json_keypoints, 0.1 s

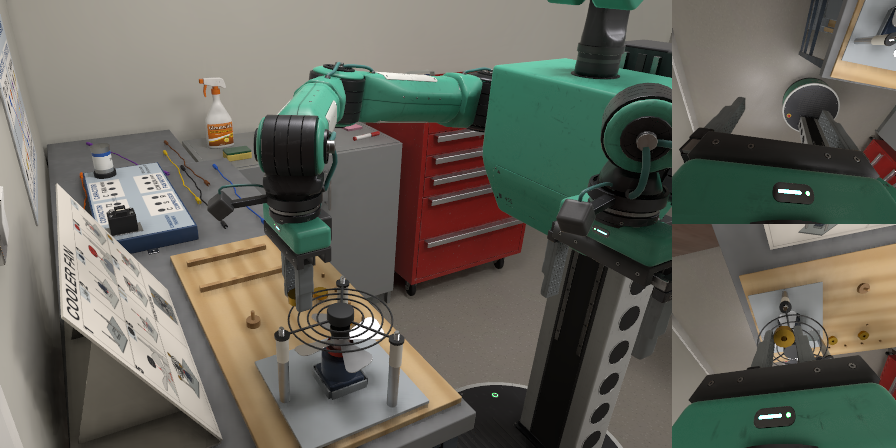R 678 97 205, 0 1 -100, 1 -100 -1, 29. L 436 356 264, 0 0 -100, 0 -100 0, 110. Base. Camera 904 649 605, -41 -80 -44, -89 45 1
{"right": {"points": [678.4, 96.4, 324.7, 677.7, 121.5, 204.9, 678.2, 72.6, 204.6]}, "left": {"points": [436.5, 356.6, 383.7, 436.1, 291.3, 263.8, 436.2, 421.3, 263.5]}, "base": [0.0, 0.0, 0.000]}

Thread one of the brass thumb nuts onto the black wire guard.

{"right": {"points": [699.9, 92.2, 310.1, 700.6, 102.6, 190.1, 700.9, 82.6, 190.1]}, "left": {"points": [436.3, 356.4, 383.7, 435.9, 291.2, 263.9, 436.0, 421.2, 263.6]}, "base": [0.1, 0.0, 0.000]}
